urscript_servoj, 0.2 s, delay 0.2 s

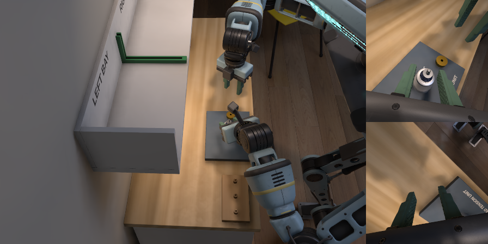R joints 125 43 -86 114 -86 95 -160, 469 -180 84, 0 -1 -100, -78 63 0, 41. L joints 82 25 -52 117 -120 68 2, 494 -31 76, 27 -74 -62, -94 -35 0, 38. Torso joints 321. Base. Camera 582 700 1020, 5 -62 -78, -100 -1 -6
servoj([2.1894, 0.7525, -1.5072, 1.9850, -1.5002, 1.6528, -2.7938]) # right
rq_move(161) # right
servoj([1.4328, 0.4449, -0.9007, 2.0495, -2.0912, 1.1830, 0.0355]) # left
rq_move(166) # left
set_torso([0.321])
set_base([0.000, 0.000, 0.0000])

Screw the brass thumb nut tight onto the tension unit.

servoj([1.4389, 0.4638, -0.8860, 2.0705, -2.0704, 1.1941, 0.0362]) # left
rq_move(159) # left
set_base([0.000, 0.000, -0.0001])
